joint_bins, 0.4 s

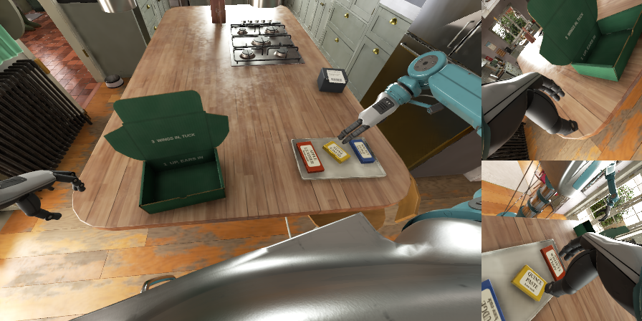R joints 29 75 -25 72 114 -95 -115, 367 -503 1051, 17 4 -98, -20 98 1, 66, tips 15 7 124, 21 87 126, 4 87 125. L joints 50 87 -62 122 76 -42 8, 399 341 1058, 0 0 -100, -87 50 0, 60, tips 15 -9 124, 21 -84 125, 4 -84 126. Torso joints 429. Base. Head -18 55. Camera 102 -25 1475, 55 -18 -82, -31 -95 0

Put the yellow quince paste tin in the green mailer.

129 127 128 124 127 126 126 175 128 128 128 128 128 128 128 128 128 129 127 128 129 125 126 131 160 128 128 128 128 128 128 128 128 128 128 132 113 132 128 128
